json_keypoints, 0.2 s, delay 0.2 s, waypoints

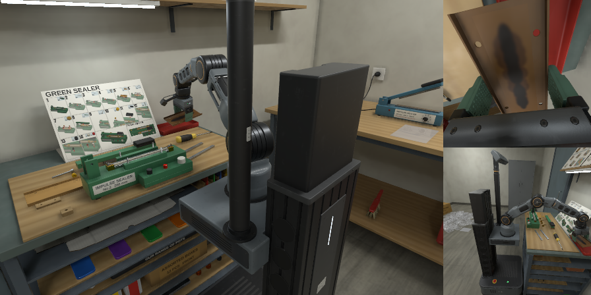R 662 -175 86, 24 -11 -96, 97 2 24, 81. Base. Camera -452 576 467, 68 -62 -39, -68 -74 -2
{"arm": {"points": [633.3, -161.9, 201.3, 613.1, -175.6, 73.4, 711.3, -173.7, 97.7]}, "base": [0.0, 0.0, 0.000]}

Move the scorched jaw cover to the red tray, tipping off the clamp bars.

{"arm": {"points": [695.1, -162.5, 184.7, 685.3, -162.9, 56.9, 771.7, -166.1, 82.0]}, "base": [0.1, 0.0, 0.000]}
